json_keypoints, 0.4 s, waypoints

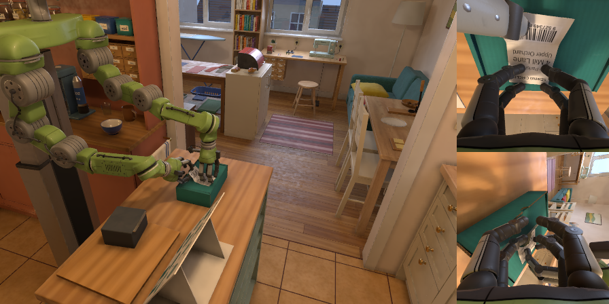R 555 -30 108, 31 79 -53, 19 49 85, 11, tips 18 -14 146, 18 13 146, -18 13 146, -18 -17 148. L 653 -23 85, 3 0 -100, 14 99 1, 25, tips 18 20 146, 18 -20 146, -18 -21 146, -18 21 146. Base. Camera 883 -1008 808, -13 85 -51, 98 17 3
{"right": {"points": [518.1, -125.1, 170.7, 552.4, -37.8, 94.3, 558.4, -22.5, 120.9], "thumb": [18.4, -14.1, 146.2], "index": [18.4, 13.1, 145.9], "middle": [-18.4, 13.1, 146.2], "ring": [-18.4, -16.7, 147.7]}, "left": {"points": [649.3, -23.7, 204.7, 655.9, -1.4, 84.9, 649.7, -45.6, 84.7], "thumb": [18.4, 20.4, 146.1], "index": [18.4, -20.3, 146.0], "middle": [-18.4, -21.0, 146.2], "ring": [-18.4, 21.4, 146.3]}, "base": [0.0, 0.0, 0.000]}

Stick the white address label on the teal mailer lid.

{"right": {"points": [504.2, -123.7, 174.8, 537.7, -38.4, 94.8, 545.4, -19.1, 128.2], "thumb": [18.4, -17.4, 146.2], "index": [18.4, 17.6, 146.3], "middle": [-18.4, 17.8, 146.3], "ring": [-18.4, -19.2, 145.6]}, "left": {"points": [647.4, -21.7, 190.9, 653.3, 3.4, 71.0, 646.3, -46.6, 70.8], "thumb": [18.3, 22.4, 147.9], "index": [18.4, -23.2, 148.0], "middle": [-18.4, -21.4, 147.4], "ring": [-18.4, 21.5, 146.5]}, "base": [-0.1, -0.1, 0.000]}
